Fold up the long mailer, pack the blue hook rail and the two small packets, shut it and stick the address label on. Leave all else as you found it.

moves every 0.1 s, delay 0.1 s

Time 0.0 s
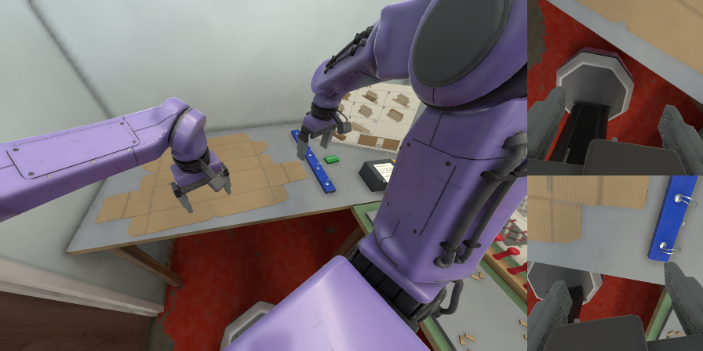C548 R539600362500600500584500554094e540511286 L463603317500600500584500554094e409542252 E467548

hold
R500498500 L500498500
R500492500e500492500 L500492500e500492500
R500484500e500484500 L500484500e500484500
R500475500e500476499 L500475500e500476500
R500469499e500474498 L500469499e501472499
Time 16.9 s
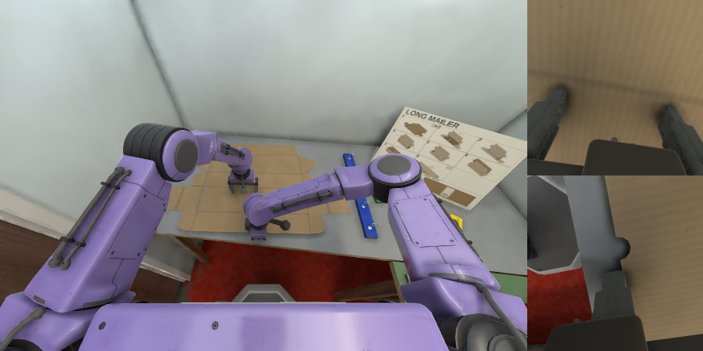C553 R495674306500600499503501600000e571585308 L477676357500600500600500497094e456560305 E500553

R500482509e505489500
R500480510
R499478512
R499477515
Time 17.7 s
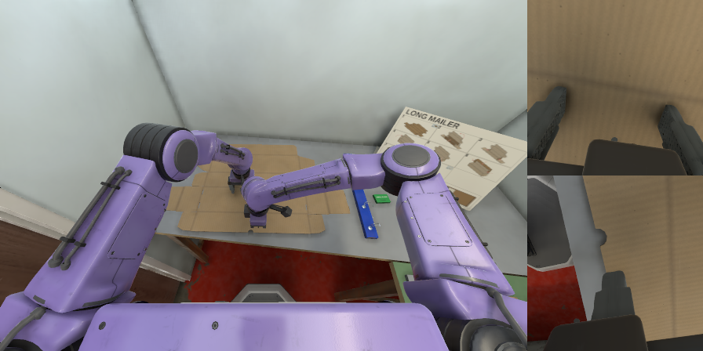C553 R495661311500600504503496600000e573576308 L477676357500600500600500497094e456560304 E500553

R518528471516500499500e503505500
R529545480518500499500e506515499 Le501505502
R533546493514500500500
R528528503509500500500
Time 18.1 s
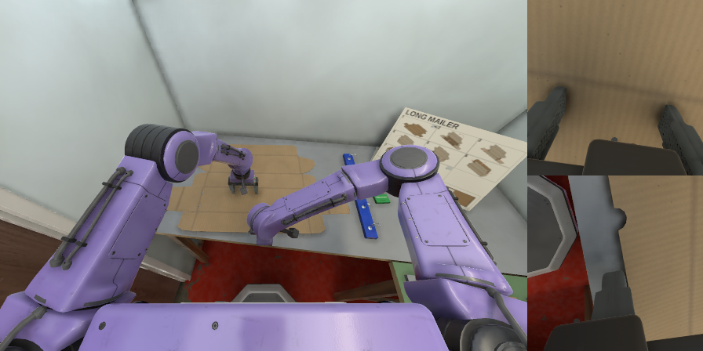C553 R503673304501598521503479598000e575581307 L477677357500600500600500497094e456560304 E500553

R517504510505500500500
R508488514505500500500
R502477517507500500500
R500472520509500500500e503480499
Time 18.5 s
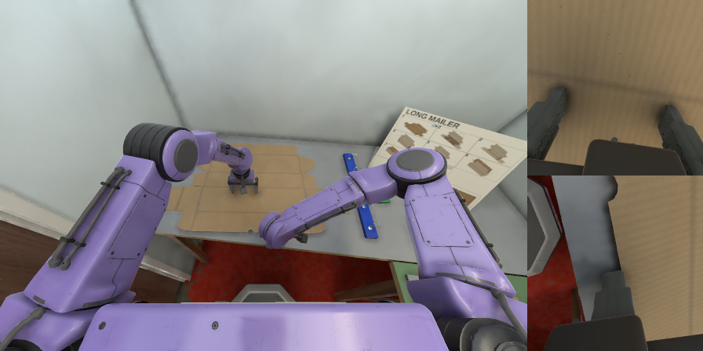C553 R507671307500596529503471596000e579578306 L477676357500600500600500497094e456560304 E500553

R500470526510500499500e502482498
R500471532509500499500e505483497
R501477541508500499500e506487497
R501483546506500500500e507491497
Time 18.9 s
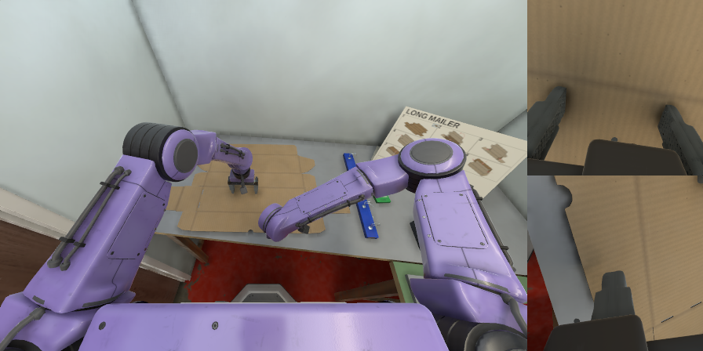C553 R507661317501592539503461592000e580571305 L477676357500600500600500497094e456560304 E500553

R501493548504500500500e505498499
R501501548e502505500
R501510545498500500500e500511501
R501518541494500500500e497515502
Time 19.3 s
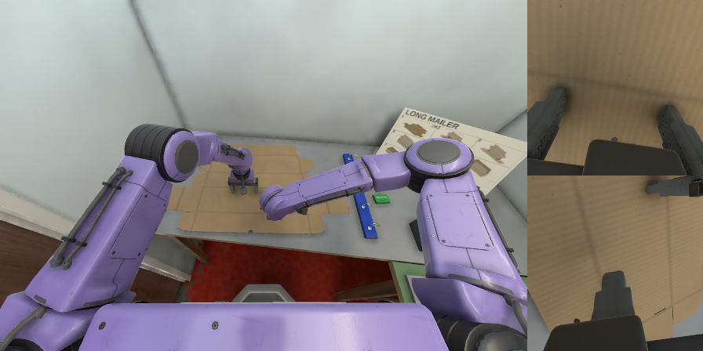C553 R508661333501591542503458591000e582573305 L477677357500600500600500497094e456561304 E500553

R501524534489500500500e496518502
R501525528486500501500
R500523519484500501500
R500516512485500501500
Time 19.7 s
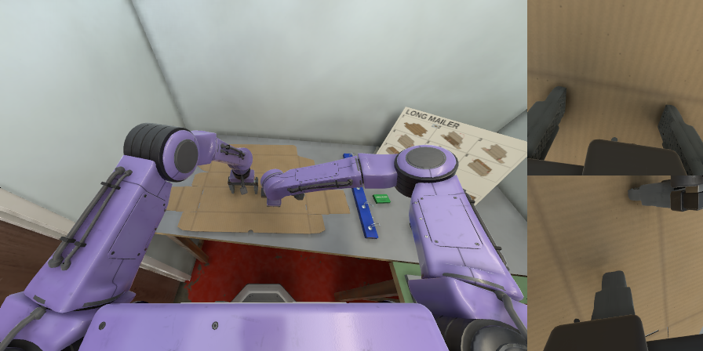C553 R508668343501596528503472596000e580578306 L477676357500600500600500497094e456560304 E500553

R500511506488500501500
R500506503492500501500
R499500500498500500500
R499493496504500500500
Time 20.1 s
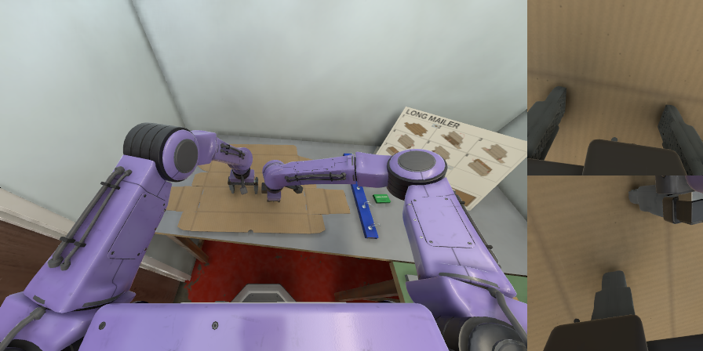C553 R508671344500599517503483599000e578581306 L477676357500600500600500497094e456560304 E500553

R500485490508500500500
R500480485510500500500e510482497
R500477478509500499500e511481496
R499478471507500499500e509483496
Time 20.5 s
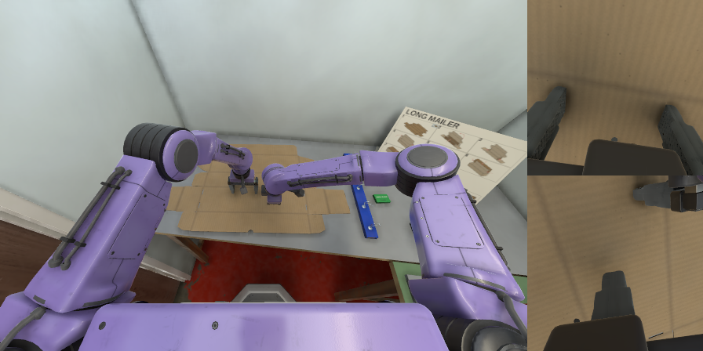C553 R508664339500596528503472596000e581575306 L477677357500600500600500497094e456560304 E500553

R498484465
R501490462501502500500
R515498462498510502500
R531504463495520505500e528497489
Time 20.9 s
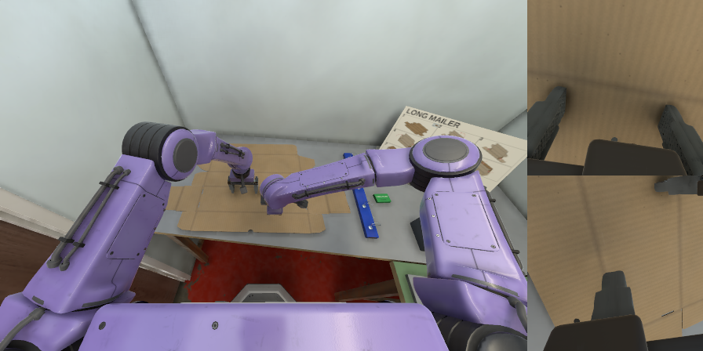C553 R510659324501595530509470595000e584569304 L477676357500600500600500497094e456560304 E500553

R545510466493529508500e544502482
R549512471492535510500e548506477
R547514481493538508500e540506478
R541512492495540506500e531505481
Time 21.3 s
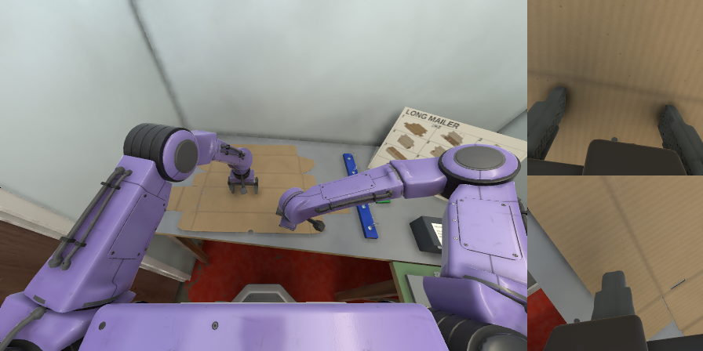C553 R526663315501597522549480585000e598571297 L477676357500600500600500497094e455560304 E500553

R537512501497540504500e524505484
R534513504499541503500e519504487
R532513505499541502500e515506489
R531513506499541502500
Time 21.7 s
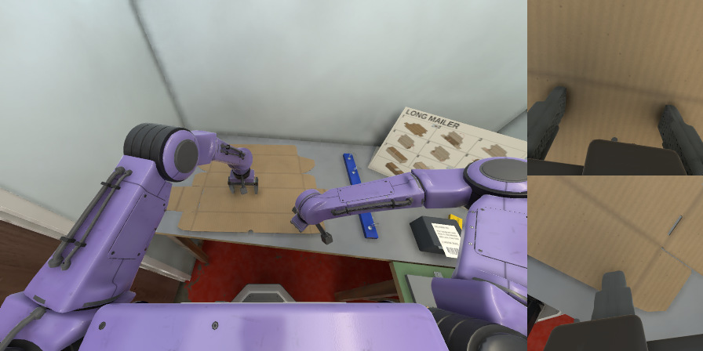C553 R537667315507598519581483557000e606573292 L477677357500600500600500497094e456560304 E500553

R528513506499540502500
R526512506499539502500
R521512505499536502500
R517510505500531502500e504505496
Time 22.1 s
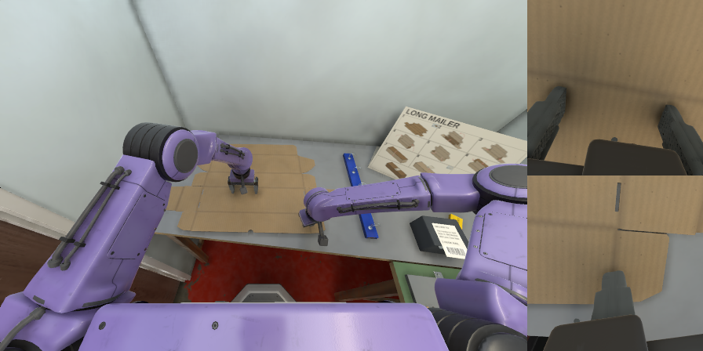C553 R547671317512598513599487509000e609573289 L477676357500600500600500497094e456560304 E500553

R510507503500520501500e504505497
hold
hold
hold
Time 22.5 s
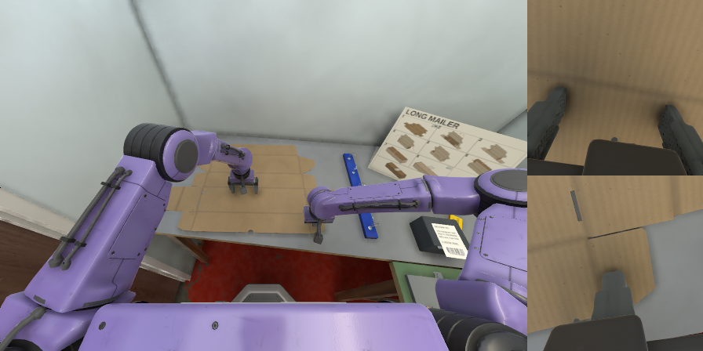C553 R549672317513598512599487496000e610575289 L477677357500600500600500497094e456560304 E500553

hold
hold
R499501502
R499501503
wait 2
R500501502
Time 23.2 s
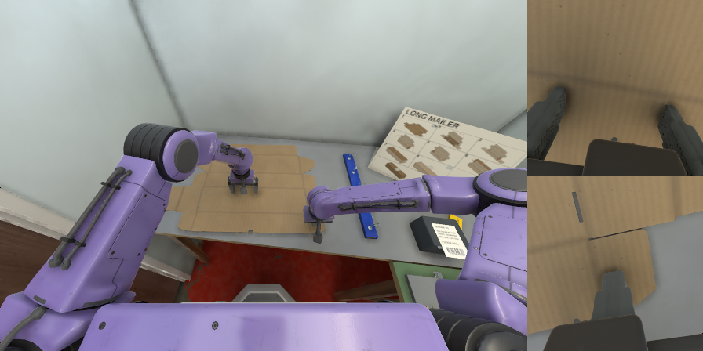C553 R549673317513598512599487496000e609575289 L477677357500600500600500497094e456560304 E500553

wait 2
R491496493498490500500
R482492485497480500500
R472490480496469500500
R468493483496465499500e486499512
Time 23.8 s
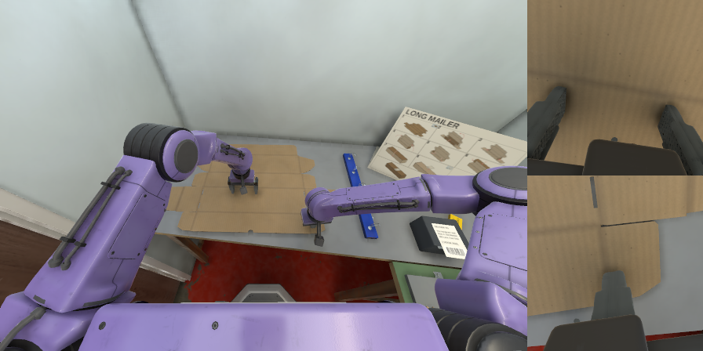C553 R542670312510599512597487521000e608574290 L477677357500600500600500497094e456560304 E500553

R465497487497463499500
R464500489497463498500
R464501491498463498500
R463502491498462498500e474504518
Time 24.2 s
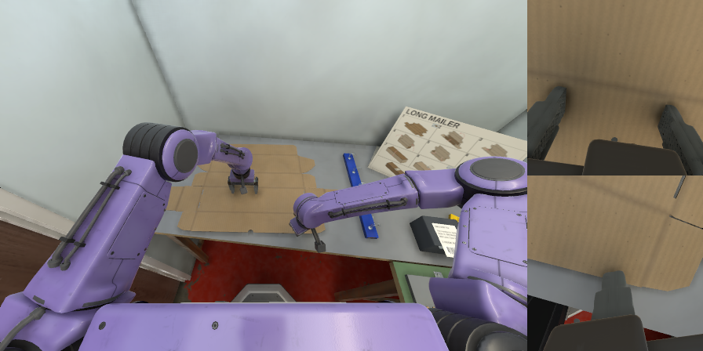C553 R530669308507599513578486561000e600573296 L477676357500600500600500497094e456560304 E500553

R463502491498462499500e472507516
R462502490497462499500e473508515
R459502490497463498500e468508516
R456504490498463498500
